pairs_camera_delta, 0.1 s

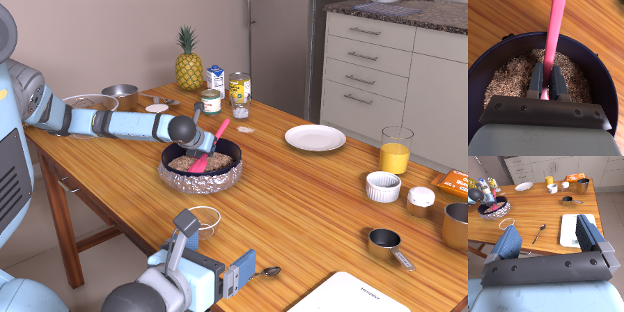R -23 142 710, 57 -29 77, 82 23 -52, 94. L -78 -21 1435, 35 28 89, 90 19 -40, 14. Camera 1461, -2 -89 -46

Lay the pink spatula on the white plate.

R: position x=+0 y=+0 z=+0 | L: position x=+0 y=+0 z=+0 rotation rx=+0.1 ry=+0.0 rz=+0.0 grip=-14
